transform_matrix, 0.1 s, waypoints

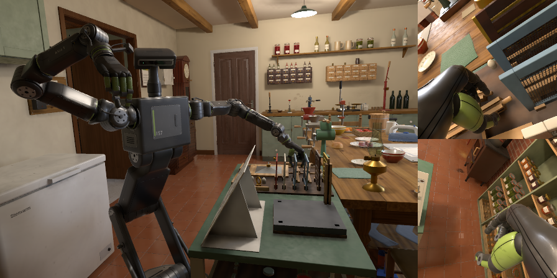R 374 -357 488, 0 0 -100, 100 0 0, 22, tips 15 21 124, 15 72 125, 6 43 74, -10 40 66, -21 39 60. L 385 669 82, 4 -7 -100, -83 -55 0, 21, tips 15 -22 124, 15 -72 125, 6 -43 74, -10 -40 66, -21 -39 59. Base. Camera 1118 -759 514, -70 70 -17, 71 70 -4
right matrix: 0.000 1.000 -0.001 0.374 1.000 0.000 0.000 -0.357 0.000 -0.001 -1.000 0.488; gripper: 0.022; thumb: 0.015 0.021 0.124; index: 0.015 0.072 0.125; middle: 0.006 0.043 0.074; ring: -0.010 0.040 0.066; little: -0.021 0.039 0.060
left matrix: 0.552 -0.832 0.042 0.385 -0.830 -0.554 -0.070 0.669 0.081 0.004 -0.997 0.082; gripper: 0.021; thumb: 0.015 -0.022 0.124; index: 0.015 -0.072 0.125; middle: 0.006 -0.043 0.074; ring: -0.010 -0.040 0.066; little: -0.021 -0.039 0.059
base: 0.000 0.000 0.000

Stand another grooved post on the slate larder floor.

right matrix: 0.000 1.000 -0.001 0.374 1.000 0.000 0.001 -0.357 0.001 -0.001 -1.000 0.488; middle: 0.006 0.043 0.075
left matrix: 0.552 -0.833 0.042 0.387 -0.830 -0.554 -0.070 0.668 0.081 0.004 -0.997 0.082; thumb: 0.016 -0.021 0.124; ring: -0.010 -0.041 0.067
base: 0.000 0.001 0.001
